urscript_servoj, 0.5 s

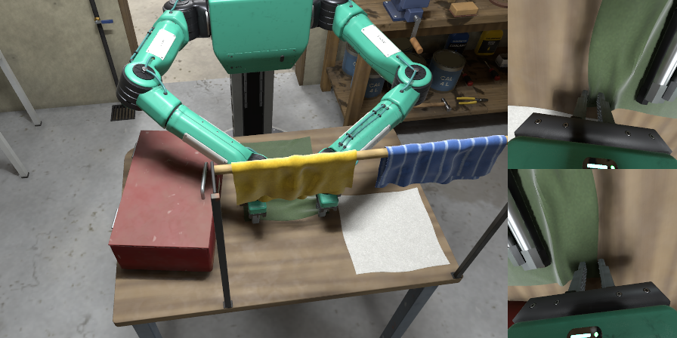R joints 99 19 -117 79 -74 70 -36, 662 -94 13, -4 -1 -100, 100 0 -4, 24. L joints 85 23 -94 78 88 -85 -35, 668 101 13, -4 1 -100, -100 0 4, 18. Torso joints 562. Base. Camera 1380 -193 1091, -63 9 -77, 14 99 0
servoj([1.7342, 0.3359, -2.0468, 1.3781, -1.2964, 1.2186, -0.6254]) # right
rq_move(200) # right
servoj([1.4872, 0.4038, -1.6440, 1.3579, 1.5418, -1.4755, -0.6088]) # left
rq_move(212) # left
set_torso([0.562])
set_base([0.000, 0.000, 0.0000])

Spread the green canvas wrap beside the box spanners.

servoj([1.7397, 0.3462, -2.0458, 1.4047, -1.2941, 1.2162, -0.6118]) # right
rq_move(233) # right
servoj([1.4993, 0.4120, -1.6602, 1.3831, 1.5569, -1.4700, -0.5969]) # left
rq_move(232) # left
set_torso([0.558])
set_base([0.000, 0.000, 0.0001])
